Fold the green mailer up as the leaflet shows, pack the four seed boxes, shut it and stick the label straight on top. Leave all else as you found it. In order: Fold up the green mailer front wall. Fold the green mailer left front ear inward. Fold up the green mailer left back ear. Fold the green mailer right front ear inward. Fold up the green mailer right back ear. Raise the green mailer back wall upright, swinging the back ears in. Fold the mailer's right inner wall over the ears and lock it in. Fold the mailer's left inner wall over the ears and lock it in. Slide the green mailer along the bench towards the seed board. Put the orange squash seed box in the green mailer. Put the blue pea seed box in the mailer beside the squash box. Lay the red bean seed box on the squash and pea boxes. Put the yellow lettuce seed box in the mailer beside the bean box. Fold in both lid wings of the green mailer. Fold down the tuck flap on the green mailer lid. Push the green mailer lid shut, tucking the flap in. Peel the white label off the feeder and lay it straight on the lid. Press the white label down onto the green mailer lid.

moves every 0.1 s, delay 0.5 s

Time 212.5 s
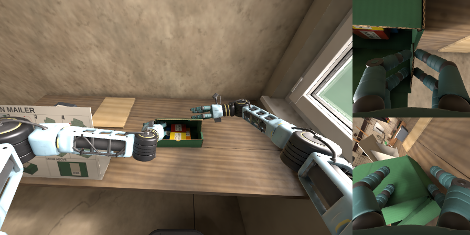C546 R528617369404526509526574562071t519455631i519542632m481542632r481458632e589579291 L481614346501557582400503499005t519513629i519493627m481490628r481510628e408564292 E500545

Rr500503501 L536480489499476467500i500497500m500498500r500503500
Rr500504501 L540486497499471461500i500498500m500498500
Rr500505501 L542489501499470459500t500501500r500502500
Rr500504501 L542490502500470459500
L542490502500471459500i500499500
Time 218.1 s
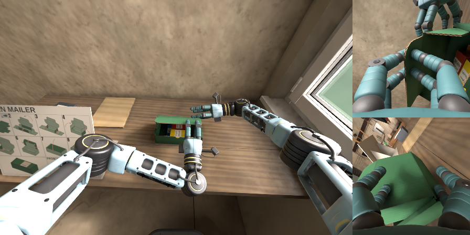C546 R528616370404526509526574562083t519450631i519549631m481552630r481452631e588578293 L520601338507482598502598518000t519506627i519492630m481491630r481505627e445586297 E500545

Lt500493497m500514493r500485493
Rm500492501r500501500
hold
Rm500492501
Rm500491501 L499501502497500501500i500515492m500512494
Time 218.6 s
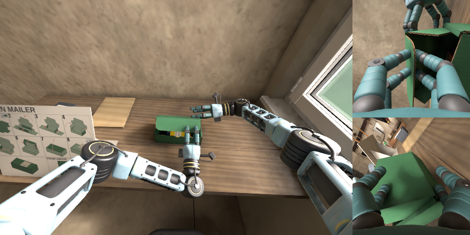C546 R528616370404526509526573563083t519450631i519549631m481553631r481449631e588578293 L520610340507479597502598521000t519508629i519494628m481494628r481508628e447590294 E500545

Rr500502500 L500502502493500501500t500493497i500514493e497495503
L500503502489501501500t500497499i500507497m500506498r500492497
Rm500491501 L500504502486502501500t500499500i500501500m500501500r500499500
Rm500490501 L500504502485501501500t500502500i500498500m500498500r500502500
Rr500502501 L500504502483501502500t500502499i500498500m500498500r500502499
L500504502481500502500t500500499i500500499m500500499r500500499
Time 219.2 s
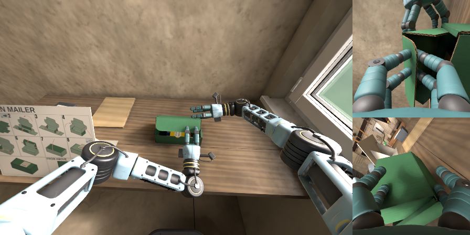C546 R528616370404526509526573563083t519450631i519549631m481552631r481449631e588578292 L520611340507479598502598521000t519509629i519494628m481494628r481509629e447591294 E500545

Rm500489501r500503501 L500504502479500502500t500501499i500500499m500500499r500501499e491493503
Rr500503500 L500504502479500502500t500507500i500494501m500494501r500506500
L500505503479500502500t500508500i500492501m500491502r500508500
L500504502480501501500t500511500i500489502m500488502r500511500
Rm500489501 L499503501481500501500t500507501i500489502m500487503
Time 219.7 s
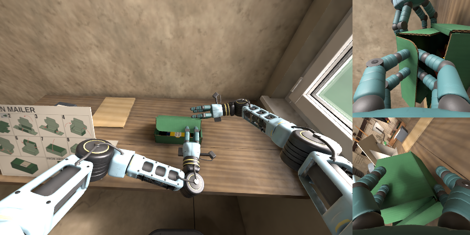C546 R528616370404526509526573563083t519450631i519549631m481551631r481449631e589578292 L520613340509498600500600502006t519512630i519490629m481490628r481512630e444589295 E500545

Rm500489500 L499502500482500501500t500506501i500487502m500485502r500506501
L499502500483500502500i500488502m500487502
L499502501484500501500t500504500i500487501m500485501r500504501e499494503
L499502501485500501500i500488500r500503500
Rm500490501 L499502501487500501500t500505500i500487500m500487500r500505500
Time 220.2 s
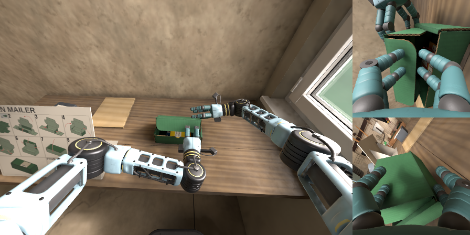C546 R528617370404526509526573563083t519450631i519549631m481551631r481450631e588578292 L520615340509526596497596474025t519521630i519480630m481481629r481521630e441587295 E500545

Rm500491501 L499501501489500501500m500489500
L500502501492500501500t500505500i500489500m500488500r500506500
L500503501t500504500
Rm500492501 L499505502503500500500t500505500i500490499m500489499r500506500
L499507503513500499500t500504500
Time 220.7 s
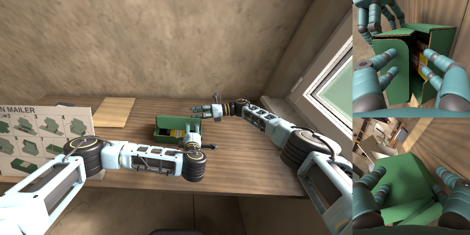C546 R528617370404526509526574562083t519450631i519549631m481549631r481450631e588578292 L520617339508549587496587452045t519529631i519468631m481467631r481528631e440586296 E500545

L499507503517500499500i500494500m500493500
Rm500493501 L500505502513500499500i500496500m500496500
Rm500494501r500504501 Li500498500m500498500
Rm500495501 Li500500501m500500501
Lt500499500r500498500
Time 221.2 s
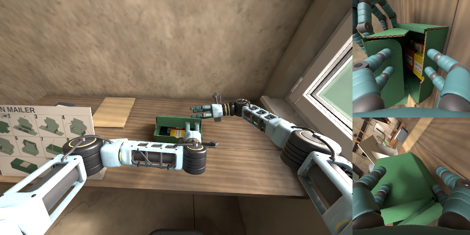C546 R528616370404526509526574562083t519450631i519549631m481548631r481450631e588578292 L520618339507556582495583444060t519535631i519459631m481458631r481535631e440586296 E500545

Rm500496501 Lt500494499i500510500m500510500r500490499
Lt500488499i500519499m500518499r500482498
R500502496504502499500 L499501500t500485498i500524497m500524497r500479496
R501502496508504499500m500496500 L498503498t500485497i500522496m500522496r500479495
R503502495511506499500m500497500r500504500 L498504498t500488498i500515497m500516497r500482496
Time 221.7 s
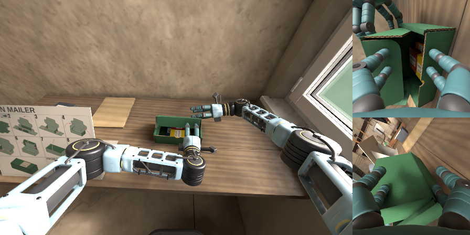C546 R528616370404526509526574562083t519450631i519549631m481548631r481449631e589578292 L520620340508542590496591458066t519538631i519456630m481455631r481537631e440588295 E500545

R504502495512507499500m500498500 L499504497500501500500t500493499r500490498
R503501495511505499500m500499500 L499504498t500508503i500491504m500492503r500511504
R501502495509503499500m500500499 L499504498499500500500t500507503i500490504m500493503r500512504
R500502495508501499500m500501500 L499504498498500500500i500488505m500492503r500510503
R500503495508500499500r500504501 L499504499497500500500t500500501i500494503r500501501
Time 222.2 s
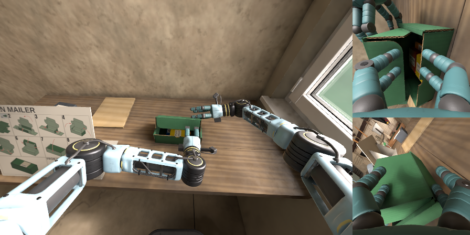C546 R528617370404526512527571564083t519450631i519549631m481547632r481450631e591578291 L520621339508543590496590458030t519523629i519477629m481476629r481521629e440588295 E500545

R500503495508500499500m500501500 L499503499497500500500t500496499i500503500m500504500r500493499
R500504495508500499500m500501500 L499502500496499500500t500492498i500510497m500511497r500487497
R500504495507500499500 L499502500496499500500t500488496i500517494m500518495r500481494
R500503496507500499500m500501499r500504500 L499503500496500500500t500491498i500512496m500513496r500487496e500497502
R500502497507500499500m500501499 L499503500496500501500t500492497i500511496m500512496r500488495
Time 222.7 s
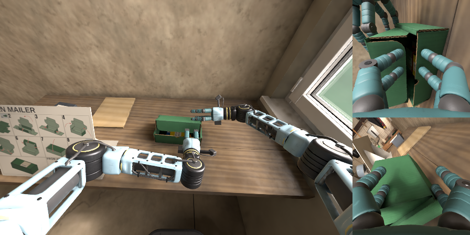C546 R529617369405524522532561572083t519450631i519549631m481547631r481450631e599580286 L520623338509543590495590457029t519524631i519479630m481478630r481523631e440589294 E500545

R499502497506499499500 L499502499496500501500t500496500i500504500m500505500r500495499
R499503497506499499500 L499502499496500500500t500495499i500506499m500507498r500492498
R499503497505500499500 L499502498497500500500t500495499i500506498m500508497r500491497
R500502497504500499500r500503500 L499501499498500500500t500505503i500492504m500495503r500505503
Rm500500501 Li500489505m500492504r500509504
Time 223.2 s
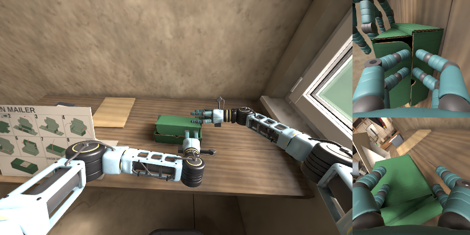C546 R529618368406523525533554578083t519450631i519549631m481549631r481451631e600581284 L520624338509548587495588452005t519514628i519492626m481491627r481507627e439589294 E500545

Lt500505503i500488505m500491503r500509503
Li500489504m500492503
Rr500502500 Li500490504m500493503
Li500491503m500494502
Li500491502m500494502
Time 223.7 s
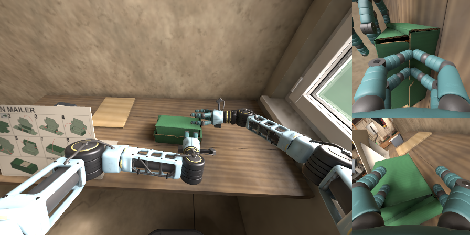C546 R529618367406521526533548581083t519450631i519549631m481550631r481451631e601582283 L520625338508552585495585448000t519510628i519496626m481493627r481506628e439589295 E500545

Li500492502
Li500492502
hold
Rr500501501
hold
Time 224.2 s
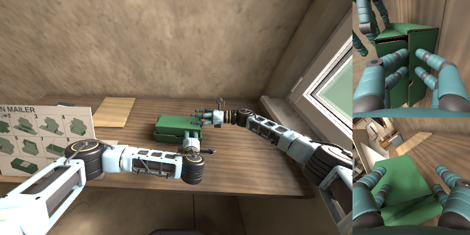C546 R529618367406521526533547582083t519450631i519549631m481550631r481451631e601582283 L520625338508553584495585447012t519515631i519487631m481486631r481515631e439589295 E500545

R500502497504500499500t500501500r500501500 L499498497t500501500
R500504495509501498500 L499496491
R500506493515502498500t500502500i500497500m500498500r500503500e505514487 L496492486i500493501r500501500
R499508492519502498500t500506500i500490500m500491500r500509500e501525483 L492484484
R498508492521501498500t500510500i500484500m500485500r500515500e493538478 L488476485t500501500r500502500
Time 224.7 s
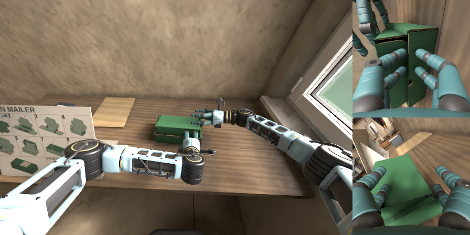C546 R529618367406521526533547582083t519450631i519549631m481550631r481451631e601582283 L520625338508553584494585447014t519515631i519485631m481484631r481515631e439589295 E500545

R497508493521500497500t500499500i500501500m500499500r500501500e481549475 L484469488i500502499m500501499
R500508495518501497500t500496500m500503500r500498500e476548476 L481464493502505507500t500501500i500504499
R502507497e481533483 L478462501507516522500t500501500
R503503499t500496500i500507500m500505500r500494500e490515492 L477462508512526536500t500501500r500501500
R502495501r500494500 L475463513515533545500m500499500
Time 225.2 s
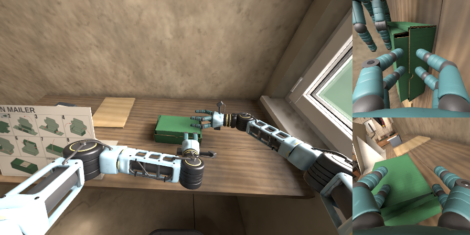C546 R529620365407518531536533588074t519454631i519544631m481547631r481452631e603586279 L518622333508553584495585447021t519516631i519479632m481482632r481515631e438589294 E500545

R505485500t500501500i500500499m500499500r500497500 L475463516516536549500t500501500i500500499r500502500e460438503
R510473498i500499500 L474462517516537550500r500501500e457436495
R512463493t500504500i500496500m500496500r500503500e510493498 L475462517516537550500t500501500i500499500m500499500r500501500e456437487
R510458488500498499500t500504500m500496500r500504500e522484496 L476462518516537550500t500501500m500499500r500501500e458440479
R505453483499495498500t500505500i500495500m500496500r500504500e524480498 L478462519517537550500t500501500i500499500m500498500e462445475
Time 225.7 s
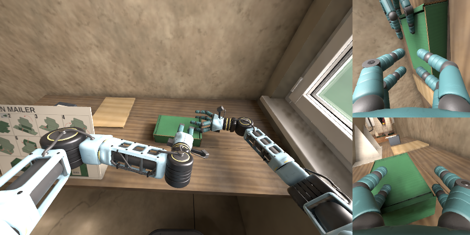C546 R529622364407515535537515592081t519451631i519548631m481549631r481452631e596601271 L510607333513548587462583460020t519517631i519482631m481483631r481517631e430579298 E500545

R500450479498493496500t500504500m500496500r500504500 L481463521520535550500t500501500i500499500r500501500e469450473
R496447476497492495500t500505500i500496500m500496500r500504500 L484463522523534549500t500501500i500499500r500501500e477456473
R494446474497491495500t500504500i500496500m500496500r500504500 L487464524527532548500t500501500i500499500r500501500e485461476
R494445473497490495500t500505500i500495500m500496500r500504500 L489464525530531547500t500502500i500498500m500499500r500502500e490465478
R493445473497490495500t500504500m500496500r500504500 L491465527532530547500t500501500e495467481
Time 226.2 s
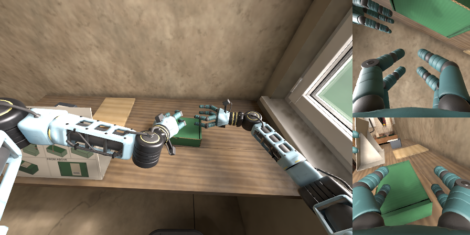C546 R533609362407516534536515592075t519455631i519546631m481546631r481452631e601598269 L500591341529541587407535515021t519519631i519481631m481482631r481519631e412553295 E500545

R493446473497490495500t500505500i500495500m500496500r500510500 L493465527533530547500t500501500m500499500e500467482
R493446473497491495500t500504500i500495500m500496500r500504500 L494466528533531547500m500499500e506465483
R494446473497491495500t500505500i500495500m500495500r500505500 L494465528533531546500t500501500i500499500m500499500r500501500e511464484
R494445473497491495500t500504500i500495500m500495500r500505500 L494465528533531546500m500499500
R494454477497492496500i500496500m500495500 L495470522528526539500
